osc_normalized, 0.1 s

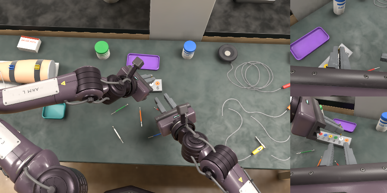R 436 270 97, 28 84 -47, 95 -31 0, 22. L 466 356 74, 71 -3 -70, -4 -100 0, 3. Camera 194 93 945, 23 25 -94, 73 -68 0

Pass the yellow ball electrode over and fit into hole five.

[0.000, 0.000, 0.000, 0.000, 0.000, 0.000, 0.60, 0.000, 0.002, -0.012, 0.000, 0.000, 0.000, 1.00]
